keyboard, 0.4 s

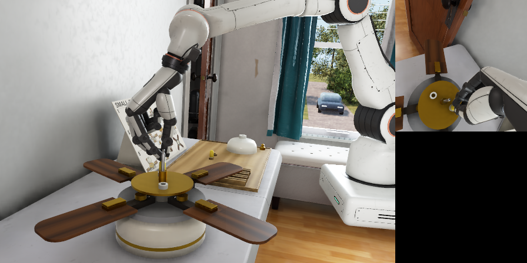R -73 236 794, 28 96 3, -95 28 -10, 0, tips 21 62 175, 33 73 178, 9 73 177, -14 57 91, -30 56 82. Base. Camera 432, 1 23 97, 100 -5 0

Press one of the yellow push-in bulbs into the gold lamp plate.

> f1 w1 thumb -2 -18 7 index 3 9 3 middle 0 9 4 ring 0 1 -5 little 0 2 -4
